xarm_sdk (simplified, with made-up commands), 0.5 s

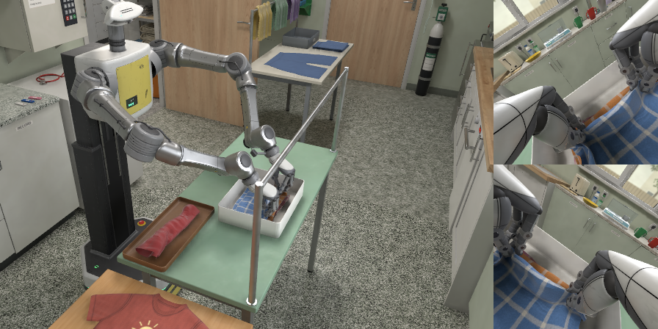R 793 -142 875, 0 9 -100, 99 10 1, 0, tips 17 40 135, 26 52 135, 7 52 135, -12 52 132. L 793 7 875, 0 -8 -100, -99 10 -1, 0, tips 17 -40 135, 25 -54 136, 6 -54 136, -11 -52 131. Base. Camera 1196 -1380 1847, -32 80 -51, 92 39 4
right.set_servo_cartesian([793.0, -142.0, 875.0, 179.3, -5.0, 96.0])
right.set_gripper_position(0)
right.move_thumb(16.8, 40.4, 134.6)
right.move_index(25.7, 51.8, 134.9)
right.move_middle(6.7, 51.7, 135.5)
right.move_ring(-11.5, 51.7, 131.7)
left.set_servo_cartesian([793.2, 7.5, 875.0, -179.5, -4.8, -95.9])
left.set_gripper_position(0)
left.move_thumb(16.7, -39.9, 134.8)
left.move_index(25.3, -54.1, 135.7)
left.move_middle(5.8, -53.7, 136.4)
left.move_ring(-11.4, -51.5, 131.4)
base.move(0.0, 0.0, 0.0)

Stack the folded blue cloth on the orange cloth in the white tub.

right.set_servo_cartesian([796.6, -139.4, 875.9, 179.3, -5.0, 96.0])
right.set_gripper_position(341)
right.move_thumb(14.0, 21.1, 133.7)
right.move_index(24.7, 80.3, 135.1)
right.move_middle(6.3, 79.6, 136.4)
right.move_ring(-11.6, 76.1, 131.7)
left.set_servo_cartesian([797.0, 10.6, 875.5, -179.4, -4.8, -95.9])
left.set_gripper_position(322)
left.move_thumb(14.1, -20.5, 133.8)
left.move_index(24.8, -77.8, 134.6)
left.move_middle(6.3, -78.2, 134.7)
left.move_ring(-11.5, -76.4, 131.8)
base.move(0.0, 0.1, 0.0)
